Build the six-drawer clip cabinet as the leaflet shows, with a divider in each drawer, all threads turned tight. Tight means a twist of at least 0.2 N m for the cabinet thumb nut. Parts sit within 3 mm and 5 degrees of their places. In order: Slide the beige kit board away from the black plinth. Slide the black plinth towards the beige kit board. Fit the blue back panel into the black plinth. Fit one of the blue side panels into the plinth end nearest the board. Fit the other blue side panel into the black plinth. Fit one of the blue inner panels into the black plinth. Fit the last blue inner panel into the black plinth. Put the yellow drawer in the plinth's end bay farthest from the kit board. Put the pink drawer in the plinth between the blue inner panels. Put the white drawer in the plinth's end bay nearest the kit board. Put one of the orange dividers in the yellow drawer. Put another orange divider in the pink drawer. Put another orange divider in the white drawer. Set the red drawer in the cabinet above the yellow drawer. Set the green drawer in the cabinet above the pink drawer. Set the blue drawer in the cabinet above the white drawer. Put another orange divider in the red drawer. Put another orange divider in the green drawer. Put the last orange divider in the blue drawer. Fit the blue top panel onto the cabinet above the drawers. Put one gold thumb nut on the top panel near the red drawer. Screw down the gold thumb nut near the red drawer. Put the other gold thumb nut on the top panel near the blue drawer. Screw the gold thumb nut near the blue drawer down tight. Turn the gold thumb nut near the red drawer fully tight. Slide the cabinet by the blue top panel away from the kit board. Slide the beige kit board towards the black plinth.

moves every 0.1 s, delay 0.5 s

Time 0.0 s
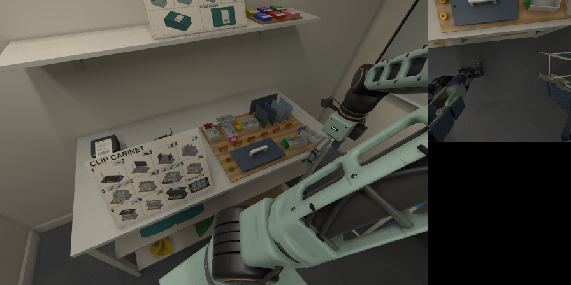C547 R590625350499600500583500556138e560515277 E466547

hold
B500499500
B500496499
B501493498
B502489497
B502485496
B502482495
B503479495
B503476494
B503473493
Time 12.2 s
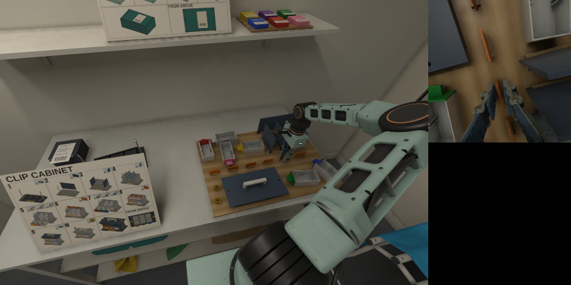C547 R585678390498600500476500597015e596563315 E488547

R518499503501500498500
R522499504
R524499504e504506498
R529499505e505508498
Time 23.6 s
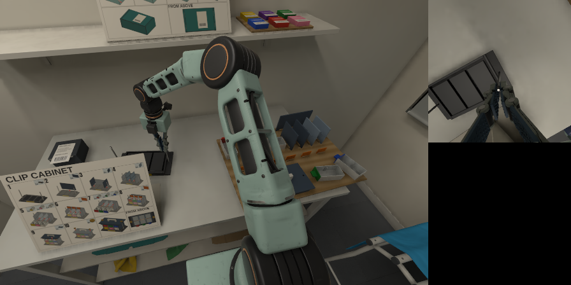C547 R443654384499600499598501481005e508542338 E488547

R525494499500496497500
R515494501
hold
hold
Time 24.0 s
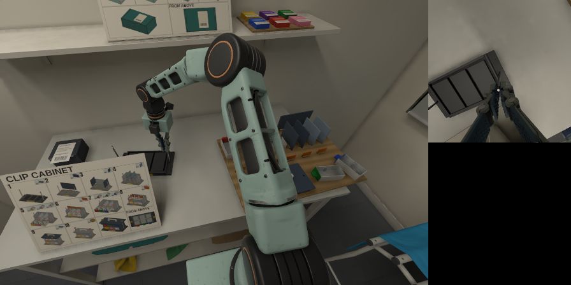C547 R450654384498600500599502487006e513540337 E488547

R509495503501495499500
R511495505501488499500
R517495507501483499500e514501503
R524495510501480499500
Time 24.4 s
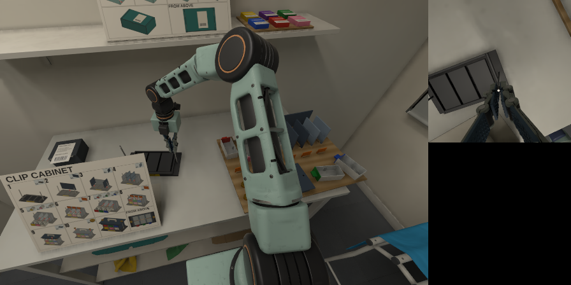C547 R454654383499600499600501491005e515538337 E488547

R531495512501482499500
R535495513501487497500
R526495509501493497500
hold
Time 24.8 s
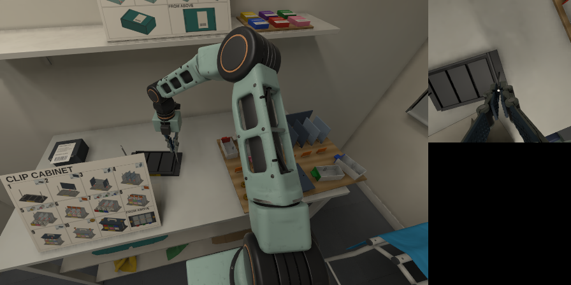C547 R456654384499600499600501507006e518539338 E488547

hold
hold
R511495507500495499500
R516496512500490499500
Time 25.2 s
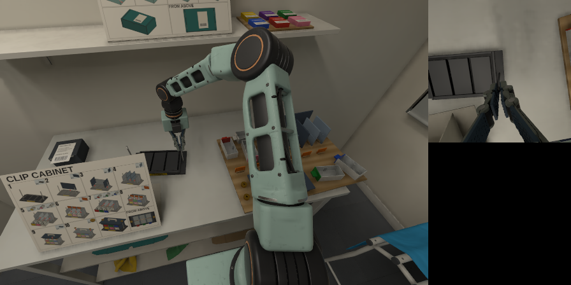C547 R463654387498600499596502527006e524540339 E488547

R525496517501491499500
R534496520502496498500
R537495520501498498500
R533494517e515500499
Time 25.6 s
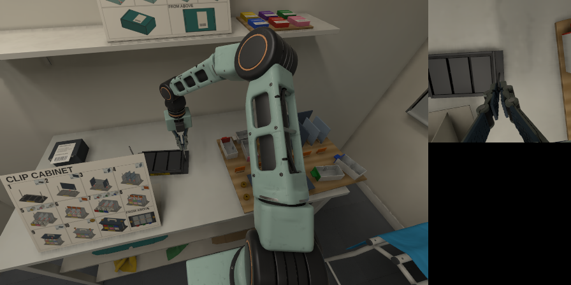C547 R464654387499600499596501529005e524540339 E488547

R521494510
R513494506
hold
hold
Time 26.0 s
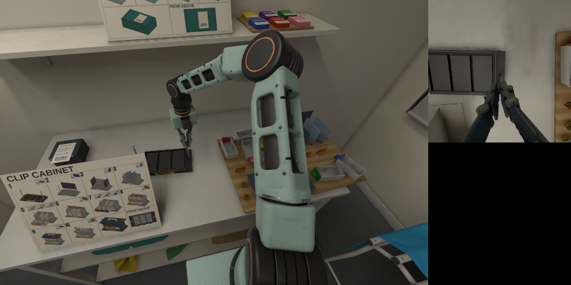C547 R473654393498600499592502540006e530541340 E488547

R514495508501499499500
R521495512501497499500
R529495517501497499500
R534495519501497498500
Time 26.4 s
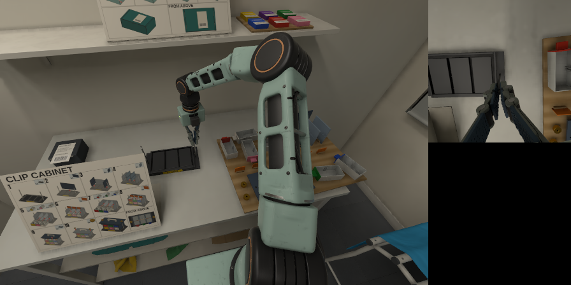C547 R476654394499600498592502540006e532542340 E488547

R533494518502497498500
R529494515501498498500
R520493511501499498500
hold
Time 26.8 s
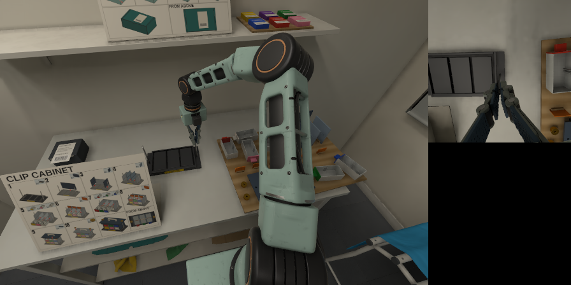C547 R479654396499600498590502543006e535543341 E488547

hold
hold
R513494508501497499500
R520494513501495499500
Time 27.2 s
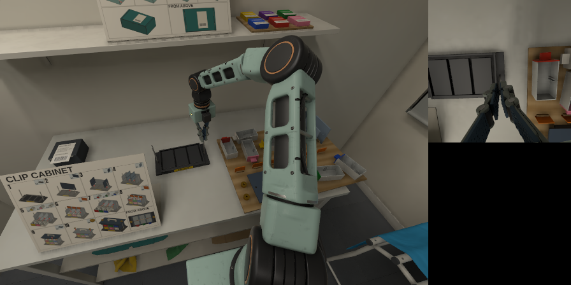C547 R487654401498600498588503547006e539544341 E488547

R526494517501496499500
R528494518502498498500
R522495513
R513494507
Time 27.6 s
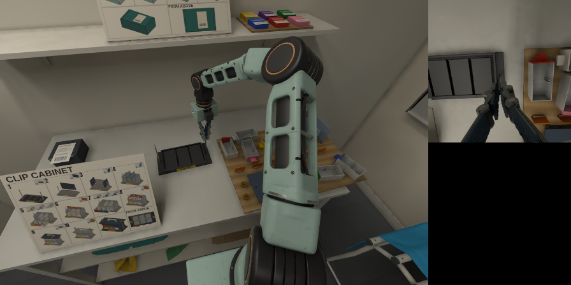C547 R489654402499600499588502548005e539545341 E488547

R509494505501500498500
hold
hold
R503497502501500499524
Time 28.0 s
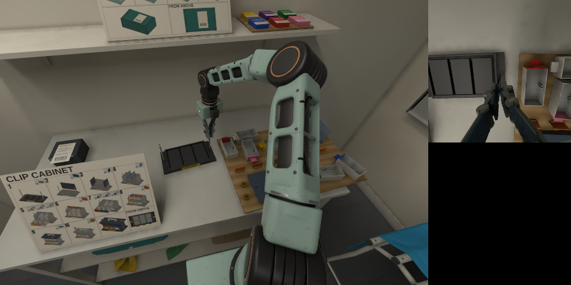C547 R494654406498600498585503553006e542546342 E488547

R501499500500500500500e502502501
R499500500e502503501
Re500502501
hold
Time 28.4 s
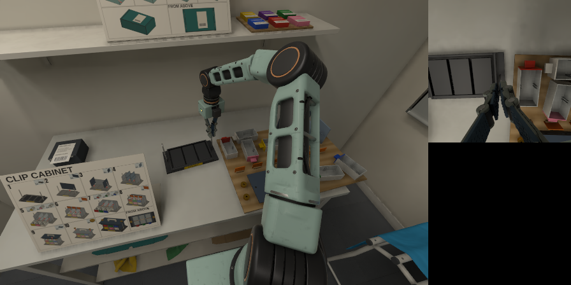C547 R495654407499600498585502553005e542547342 E488547

hold
hold
R500489500
R502477500500502500500
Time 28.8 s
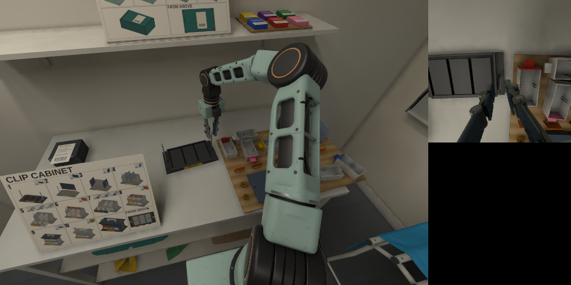C547 R495654407499600498585502553030e542547342 E488547

R513471503500509500500
R525473507501517500500
R536482510501524500500
R543492511501529500500e516495492
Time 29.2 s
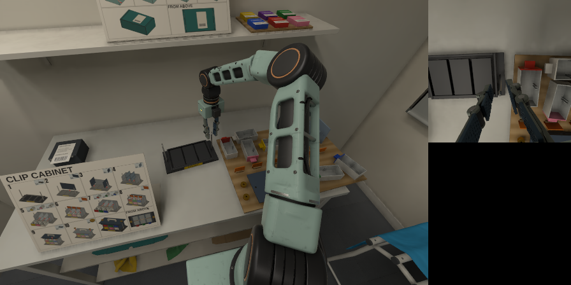C547 R495653407499600498585502553030e542547342 E488547

R546496512501532501500
R549497513501533501500
R547497513501532501500
R546497513502532501500
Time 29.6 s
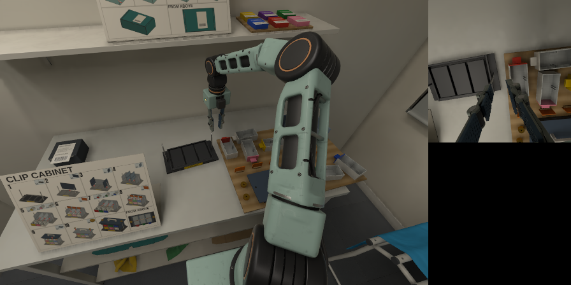C547 R507642411499600500596501527030e545540337 E488547

R547496512502532501500
R547496512501532501500e513505498
R547497512501532501500
R547498513501532502500
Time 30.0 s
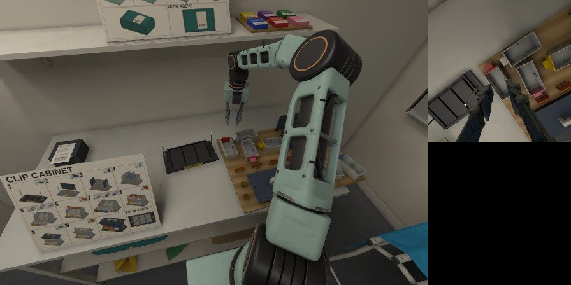C547 R525640415498600502599503484030e551540335 E488547

R547496513502532502500
R546497512502531502500
R543499511501530502500
R540503511501528502500
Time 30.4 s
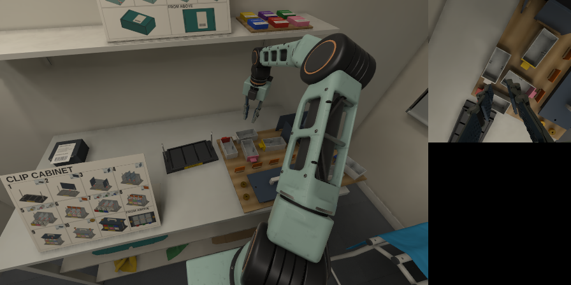C547 R548639421498600505575505434030e556542334 E488547

R527511507501518501500
R513517504501508500500
R504512502501503500500
R500505500
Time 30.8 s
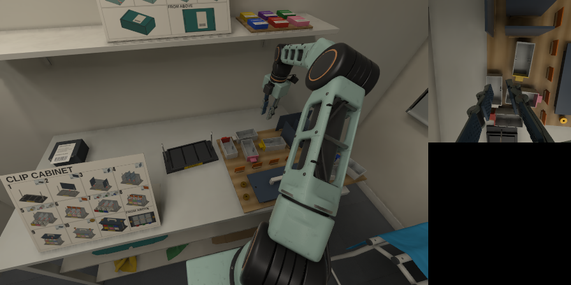C547 R566638426497600508542508410030e560546335 E488547

hold
hold
hold
hold
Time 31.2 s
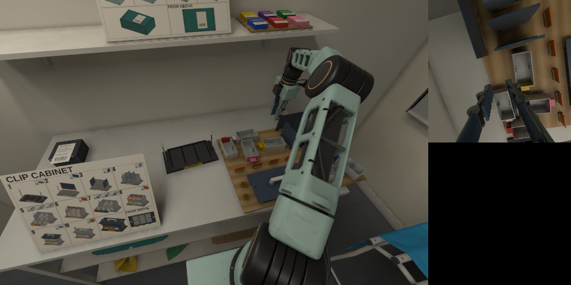C547 R573643428497600509525510404030e562551337 E488547

R500500500 B500499500
B500494500
B500488500
B500481500
B500476500
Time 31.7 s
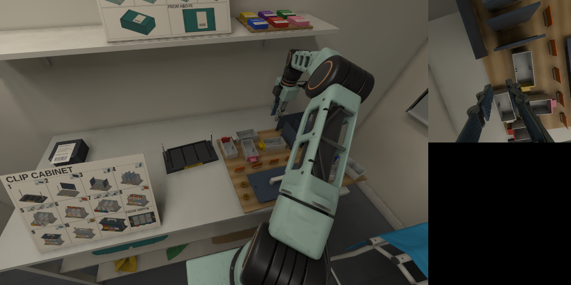C547 R573643428497600509525510404030e562551337 E488547

B500472500
B500469500
B500466500
B500465500
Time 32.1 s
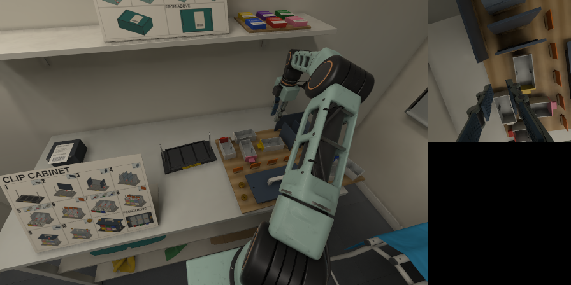C547 R573643428497600509525510404030e563551337 E488547

B500466500
B501467500
B501469500
B500474500
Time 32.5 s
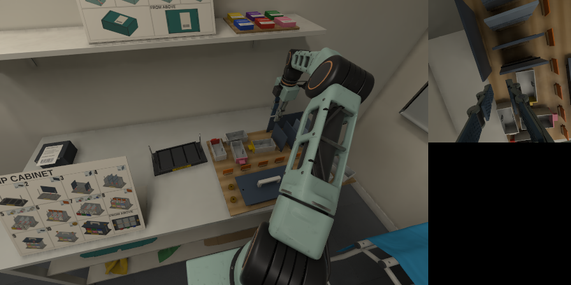C547 R573643428497600509525510404030e563551337 E488547

B500479500
B500485500
B500490500
hold
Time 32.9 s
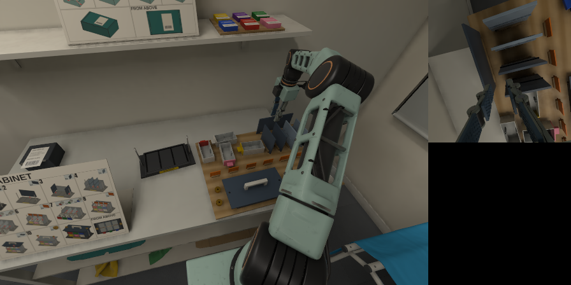C547 R573643428497600509525510404030e561551337 E488547

hold
hold
hold
hold
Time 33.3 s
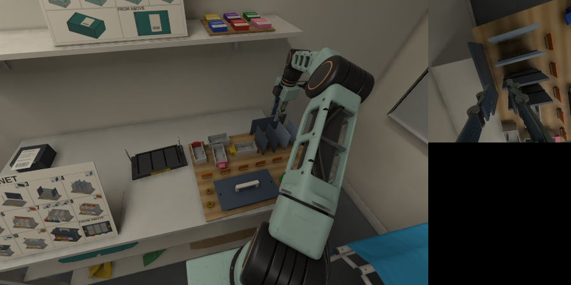C547 R573643428497600509525510404030e562551337 E488547

R497500513
R493501526
R493511525
R495518516
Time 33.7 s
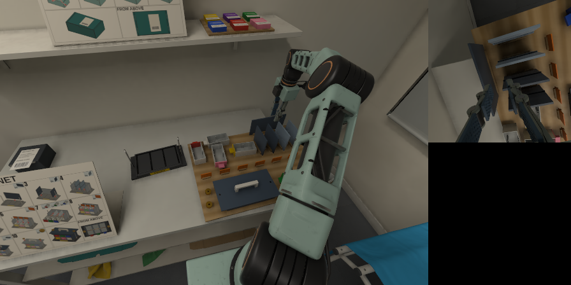C547 R573643428497600509525510404030e562551337 E488547

R499513507500499499500
R500505503
hold
hold
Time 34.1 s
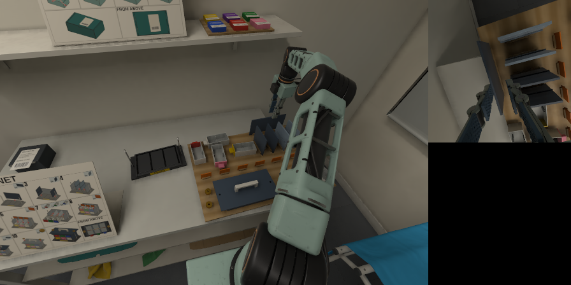C547 R571645435497600509525509404030e559561343 E488547

R502509503
R503519506
R502525504
R501522500501501500500
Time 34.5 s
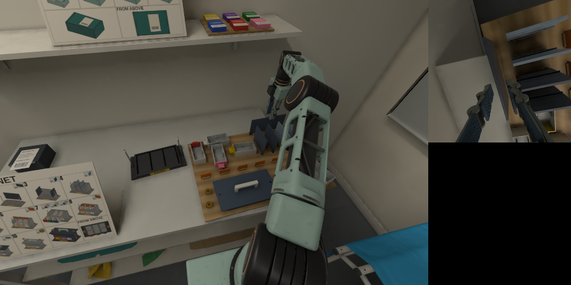C547 R571649438497600509526509404030e557566346 E488547

R500513499
R500504499500500500470
R500500498
R501500496
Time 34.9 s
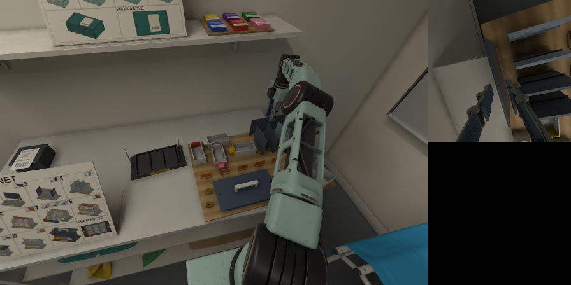C547 R572657439497600508526509404030e557572347 E488547

hold
hold
hold
hold
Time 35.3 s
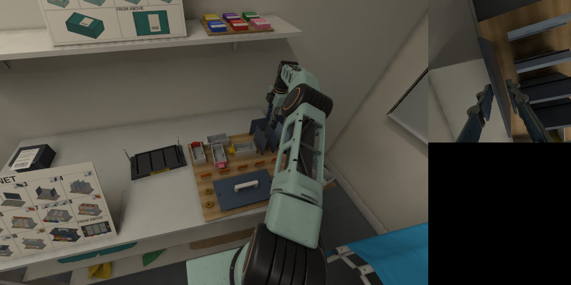C547 R572659438497600509525509404016e558572347 E488547

hold
R501493498
R501486498
R501477497502501500500
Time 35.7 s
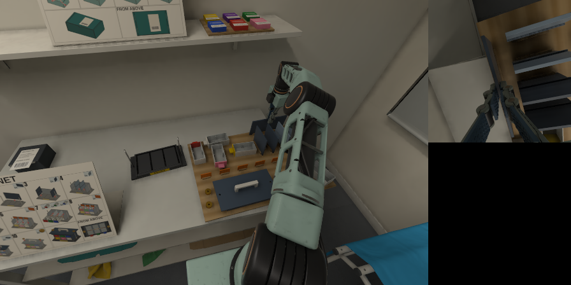C547 R572659438498600509525509404005e558570347 E488547

R499467497504501500500
R500461496506500502500
R502455494508499503500e514456474
R503449484507500502500e514451466
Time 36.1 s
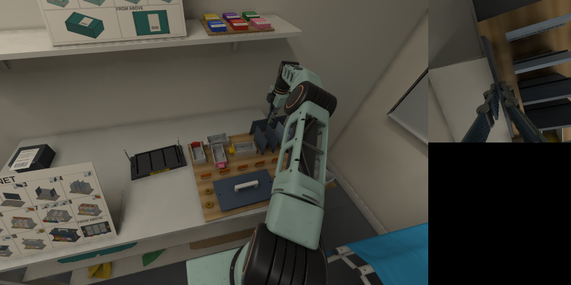C547 R572658437496600508526509404005e558570345 E488547

R498454475505500502500
R476475476501499501500
R452497482498499500500
R437507487497499499500
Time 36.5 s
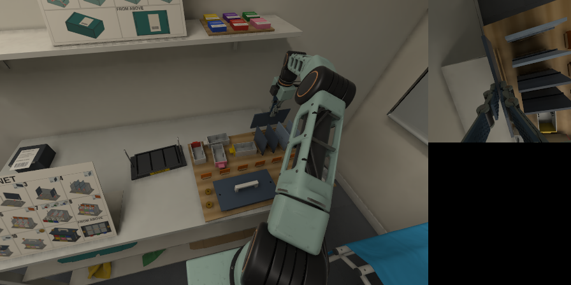C547 R573641436495598518525518405005e562553338 E488547

R436507488497499499500
R438506488497499499500
R439507488497499500500e475494503
R437507488497499500500e476496504
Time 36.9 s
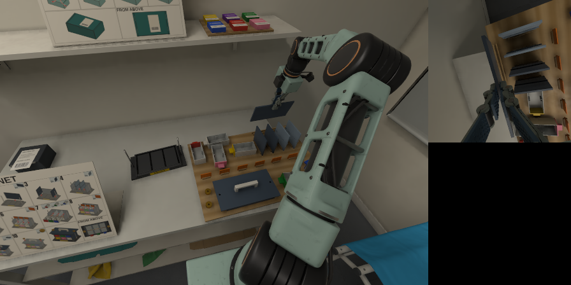C547 R559630426494598521525522406005e561536327 E488547

R438506488497499500500e474497505
R439506489497499499500e472499506
R437507488497499500500
R437507488497499500500
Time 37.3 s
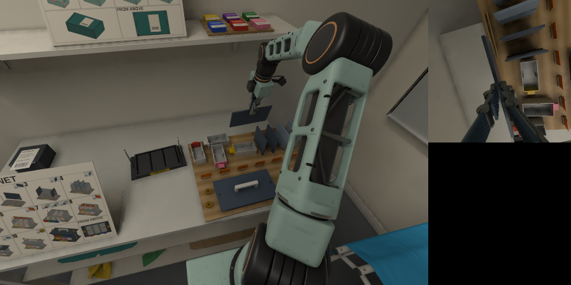C547 R536633421495598517527518405005e548531328 E488547

R438506488497500500500
R439506489498500500500
R439506489498499500500e470510508
R437506488498498500500e469513509
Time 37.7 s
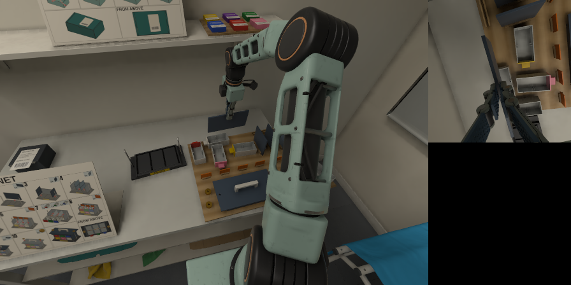C547 R509636416497599513528513405005e536530331 E488547

R438507488498499499500e467515508
R437507488498499500500
R438507488498499500500
R438506488497499500500
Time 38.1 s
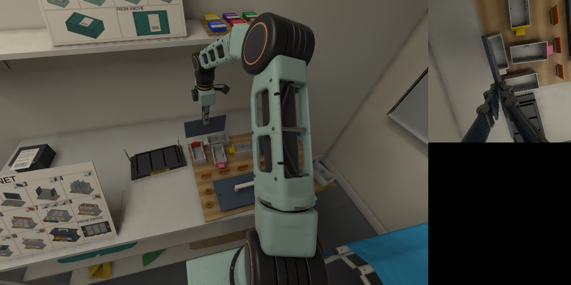C547 R481639411497600509529509405005e522533334 E488547

R438507488497499500500
R441509490498499500500
R447511493499500500500
R465515500499500500500
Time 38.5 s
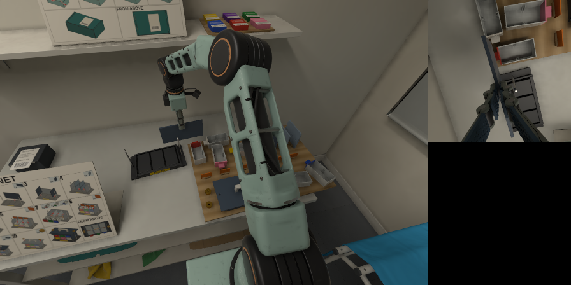C547 R451642405499600504531504405005e506541337 E488547

R482517505
R494512505
hold
R501499500
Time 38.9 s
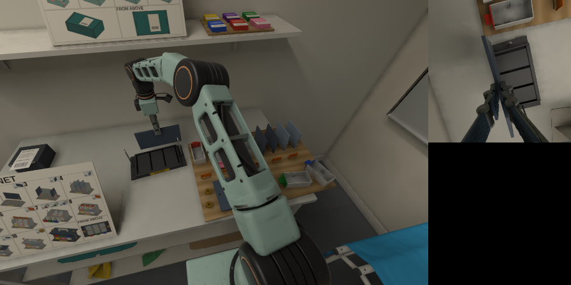C547 R429646401500600501531501405005e488555338 E488547

hold
R500501501
R500505501499499499500
R500510500499499498500
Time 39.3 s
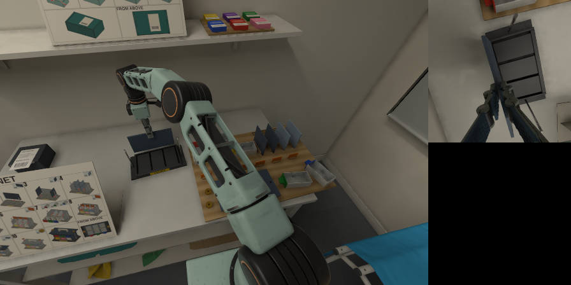C547 R425651403499600500532500405005e483563339 E488547

R500508500
hold
hold
hold
